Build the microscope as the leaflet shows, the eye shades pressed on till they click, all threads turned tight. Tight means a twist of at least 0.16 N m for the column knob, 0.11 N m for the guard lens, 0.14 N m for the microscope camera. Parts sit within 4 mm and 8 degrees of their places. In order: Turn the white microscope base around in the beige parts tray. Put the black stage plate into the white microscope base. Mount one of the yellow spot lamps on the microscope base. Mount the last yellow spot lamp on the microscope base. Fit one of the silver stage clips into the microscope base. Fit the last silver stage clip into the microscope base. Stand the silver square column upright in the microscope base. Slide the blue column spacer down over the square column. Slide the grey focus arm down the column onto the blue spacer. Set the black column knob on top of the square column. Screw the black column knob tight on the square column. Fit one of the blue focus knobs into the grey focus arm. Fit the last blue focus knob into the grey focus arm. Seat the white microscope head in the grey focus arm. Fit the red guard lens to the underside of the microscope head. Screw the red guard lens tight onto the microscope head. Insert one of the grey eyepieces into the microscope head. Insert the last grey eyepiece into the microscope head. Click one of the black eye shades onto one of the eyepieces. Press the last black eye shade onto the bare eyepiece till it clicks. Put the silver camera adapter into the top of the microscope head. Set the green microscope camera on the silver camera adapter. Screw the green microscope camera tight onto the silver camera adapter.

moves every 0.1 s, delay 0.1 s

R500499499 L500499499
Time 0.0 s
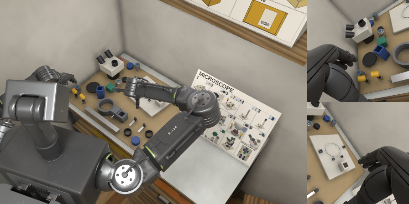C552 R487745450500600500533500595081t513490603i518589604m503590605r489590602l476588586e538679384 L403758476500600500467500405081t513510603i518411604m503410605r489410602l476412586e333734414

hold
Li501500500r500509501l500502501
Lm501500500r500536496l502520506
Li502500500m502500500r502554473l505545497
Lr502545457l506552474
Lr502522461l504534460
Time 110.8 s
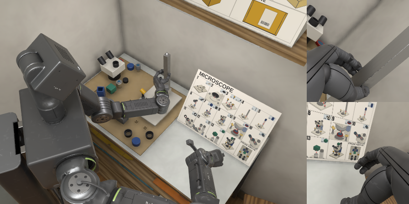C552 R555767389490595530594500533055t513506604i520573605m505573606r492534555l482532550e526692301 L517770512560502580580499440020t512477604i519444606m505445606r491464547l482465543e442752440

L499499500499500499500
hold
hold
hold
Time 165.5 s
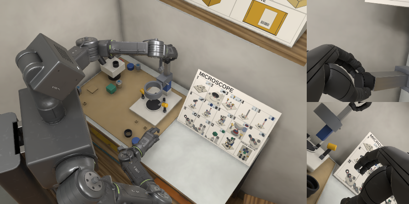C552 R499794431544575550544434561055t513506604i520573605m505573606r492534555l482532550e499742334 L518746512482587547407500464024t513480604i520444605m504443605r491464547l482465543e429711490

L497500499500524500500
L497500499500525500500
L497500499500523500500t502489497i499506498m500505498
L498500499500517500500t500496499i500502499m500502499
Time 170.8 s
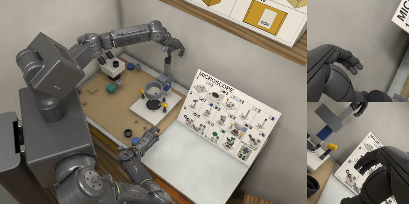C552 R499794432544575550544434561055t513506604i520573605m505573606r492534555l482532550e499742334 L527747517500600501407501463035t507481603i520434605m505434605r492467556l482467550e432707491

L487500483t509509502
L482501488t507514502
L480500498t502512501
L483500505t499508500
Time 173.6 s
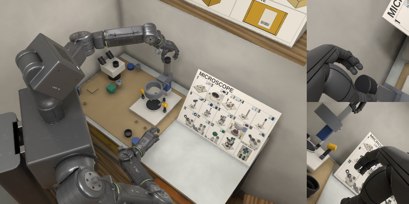C552 R499794431544575550544434561055t513506604i520573605m505573606r492534555l482532550e499742334 L520747514501600501407501462046t515492605i520434605m505434605r492467556l482467550e424706493

Lt498495500
Lt499495500
Lt499495499
L500499504
L501499511t500495499
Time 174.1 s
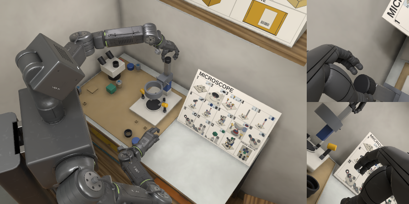C552 R499794431544575550544434561055t513506604i520573605m505573606r492534555l482532550e499742334 L520747514500600501407501462043t512490605i520434605m505434605r492467556l482467550e424706493

L505499515t500495500
L509499515
L514498511t500493500
L518499505t500492500
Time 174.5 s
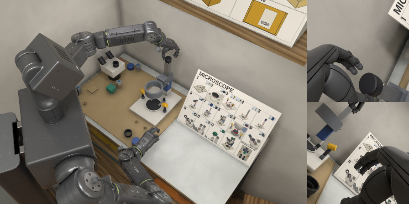C552 R499794431544575550544434561055t513506604i520573605m505573606r492534555l482532550e499742334 L521747519500600501407501462044t512491604i520434605m505434605r492467556l482467550e426706493

L518499496t501495500
L516499489t502497500
L510498484t502500500
L504498481t502503500
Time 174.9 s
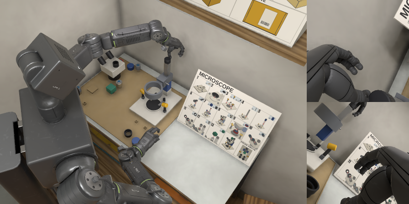C552 R500794431544575550544434561055t513506604i520573605m505573606r492534555l482532550e499742334 L528748519500600501407501463036t511483604i520434605m505434605r492467556l482467550e433708491

L497499481t501505500
L491500482t501506500
L484500487t501508500
L480500493t501510501
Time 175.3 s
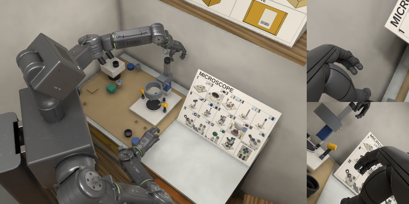C552 R500794431544575550544434561055t513506604i520573605m505573606r492534555l482532550e499742334 L528747513500600501407501463034t513481604i520434605m505434605r492467556l482467550e432708491

L479499501t499508500
L482499508t498506500e486492504
L487499514t496504500
L493499518t494502500
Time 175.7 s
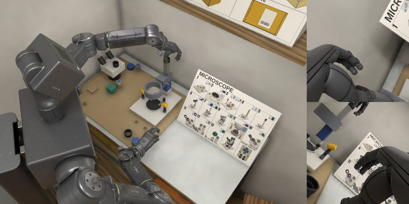C552 R499794431544575550544434561055t513506604i520573605m505573606r492534555l482532550e499742334 L522747512501600501407501462043t518490604i520434605m505434605r492467556l482467550e426707493

L501499518t493500500
L508499515t495497500
L514498510t496495500
L517499504t499494500
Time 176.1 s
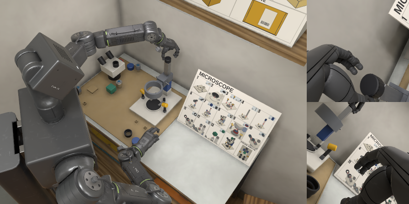C552 R499794432544575550544434561055t513506604i520573605m505573606r492534555l482532550e499742334 L521748519500600501407501462047t511494604i520434605m505434605r492467556l482467550e427706493

L518498496t501494500
L516499490t502495500
L510499484t503497500
L504499480t504498500
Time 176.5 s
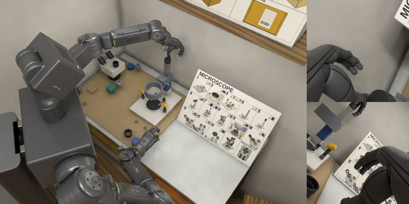C552 R499794431544575550544434561055t513506604i520573605m505573606r492534555l482532550e499742334 L528747519500600501407501463040t508487604i520434605m505434605r492467556l482467550e433707491

L497499479t505501500
L490500481t506504501
L484500486t506507501
L479500493t504509501
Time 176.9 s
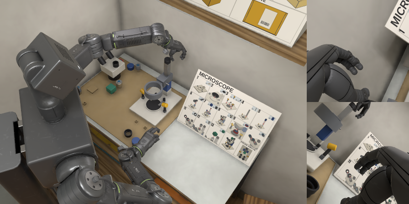C552 R500794431544575550544434561055t513506604i520573605m505573606r492534555l482532550e499742334 L528747513500600501407501463033t512480604i520434605m505434605r492467556l482467550e432708491

L480500501t501508501
L482499508t499506500
L488499513t496504500
L493499517t493503500
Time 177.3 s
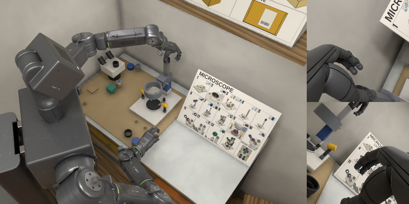C552 R499794431544575550544434561055t513506604i520573605m505573606r492534555l482532550e499742334 L522748513501600501407501462042t519489605i520434605m505434605r492467556l482467550e426706493

L501499518t492500500
L507499517t491497500
L514499511t492494499
L518499505t494490499
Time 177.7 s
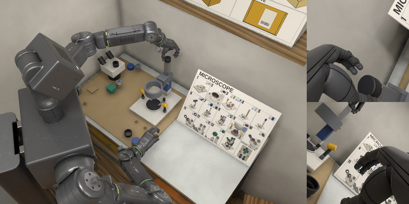C552 R499794431544575550544434561055t513506604i520573605m505573606r492534555l482532550e499742334 L521748518500600501407501462050t514496605i520434605m505434605r492467556l482467550e427706493

L518499496t498492499
L516499489t501494500
L510498484t502496500
L504499481t504499501
